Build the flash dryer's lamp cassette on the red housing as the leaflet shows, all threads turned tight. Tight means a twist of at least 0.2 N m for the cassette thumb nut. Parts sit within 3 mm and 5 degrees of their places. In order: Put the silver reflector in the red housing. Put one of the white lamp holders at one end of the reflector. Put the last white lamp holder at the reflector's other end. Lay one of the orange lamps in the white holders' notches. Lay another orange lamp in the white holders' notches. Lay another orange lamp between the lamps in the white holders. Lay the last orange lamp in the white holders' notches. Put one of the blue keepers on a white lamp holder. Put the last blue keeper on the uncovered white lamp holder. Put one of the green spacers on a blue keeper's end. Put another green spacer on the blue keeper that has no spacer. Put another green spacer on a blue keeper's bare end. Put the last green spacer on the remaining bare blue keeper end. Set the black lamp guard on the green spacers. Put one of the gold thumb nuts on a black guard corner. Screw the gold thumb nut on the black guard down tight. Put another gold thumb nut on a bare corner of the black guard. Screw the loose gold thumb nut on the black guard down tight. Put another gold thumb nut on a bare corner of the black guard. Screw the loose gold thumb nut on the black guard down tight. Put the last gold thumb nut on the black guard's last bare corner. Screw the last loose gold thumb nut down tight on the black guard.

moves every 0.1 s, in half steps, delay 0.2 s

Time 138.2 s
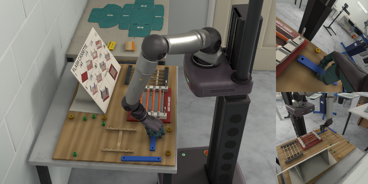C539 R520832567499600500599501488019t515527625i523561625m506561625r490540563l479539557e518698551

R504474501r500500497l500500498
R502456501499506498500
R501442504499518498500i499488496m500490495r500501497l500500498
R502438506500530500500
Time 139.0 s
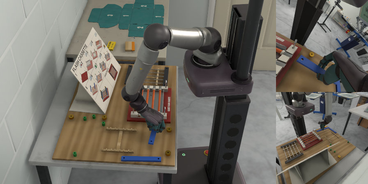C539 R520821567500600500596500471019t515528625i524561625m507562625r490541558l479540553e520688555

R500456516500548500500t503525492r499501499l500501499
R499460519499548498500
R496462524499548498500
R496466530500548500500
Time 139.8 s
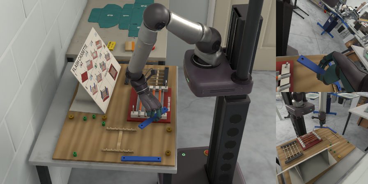C539 R519807574500600500566500425019t515528625i524561625m507562625r490542556l478541551e519675568

R493492556500546500500
R491498558500548500500
R491500558500548500500
R493502556500548500500
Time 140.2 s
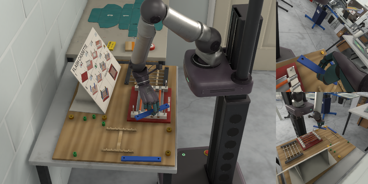C539 R517805583500600500543500410019t515528625i524561625m507562625r490542556l478541551e517672576

R494504552500548500500
R494506545501546502500
R493506543500544500500
R495510541500538500500
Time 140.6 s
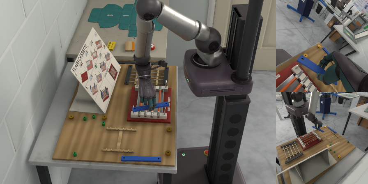C539 R516806592500600500516500401019t515528625i524561625m507562625r490542556l478541551e513673584

R495516541500532500500
R496516532500524500500
hold
R500504508
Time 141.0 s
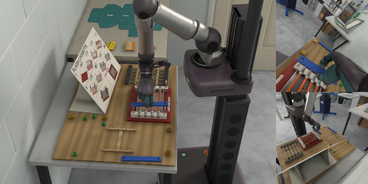C539 R514808598500600500494500400019t515528625i524561625m507562625r490542556l478541551e509676591

hold
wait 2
R500498500501500502500
R501498498502502501500
R501500498502504501500
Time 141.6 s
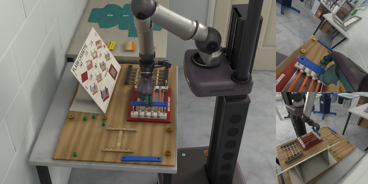C539 R514809600500600500490500400019t515528625i524561625m507562625r490542556l478541551e508677594

R501506498
R502510499
R500514500
R501514502
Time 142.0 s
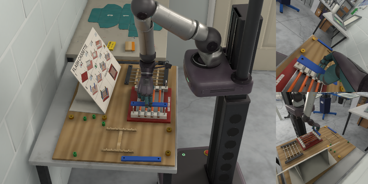C539 R514809599500600501489501401019t515528625i524561625m507562625r490542556l478541551e508677593

R502514501
R502512501t504525492i498488496m499488494r500501500
R502512501
R502514501
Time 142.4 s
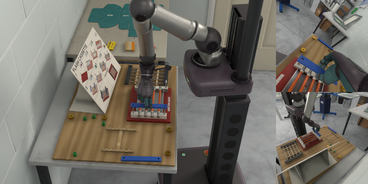C539 R514812599500600501489501401019t515528625i524561625m507562625r490542556l478541551e506680594

R501514502
R501514502
R502514501
R502514501
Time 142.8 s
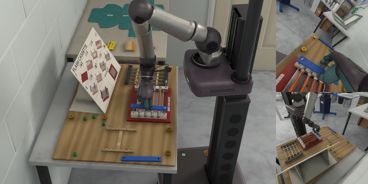C539 R514814599500600501489501401019t515528625i523561625m507561625r490543556l478541551e505682594

R502512501
R502512501
R502498501
hold
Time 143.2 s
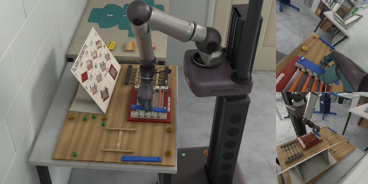C539 R514817599500600501489501401019t515528625i523561625m507561624r490543556l478541551e503684594

hold
hold
R501498502
hold
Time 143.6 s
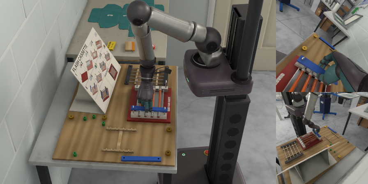C539 R514817599500600501489501401019t515528625i523561625m507561624r490543556l478541551e503684594

hold
R498500501499500498500
R498500499498500494500
R498502499
hold
